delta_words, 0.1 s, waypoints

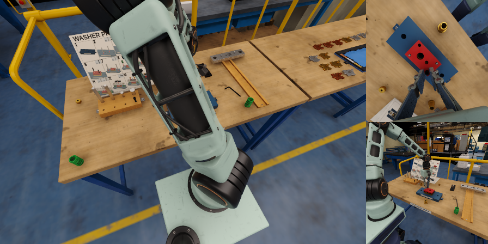R 5 540 495, 0 100 0, -15 0 -99, 20. Base. Camera 625, 0 85 53, 100 0 0

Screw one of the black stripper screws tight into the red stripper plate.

R down 1 tipaway 0 close 1 B500500500
